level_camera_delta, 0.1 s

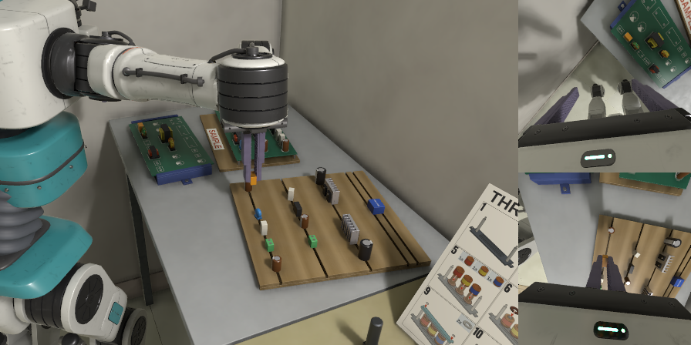R 2 541 836, 1 100 -1, 97 0 25, 12. L -434 467 1077, -1 100 0, 97 1 -23, 128. Base. Camera 643, 2 54 84, 100 -3 0

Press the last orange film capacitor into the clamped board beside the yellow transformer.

R458501546501497501488 L500500500500500500500
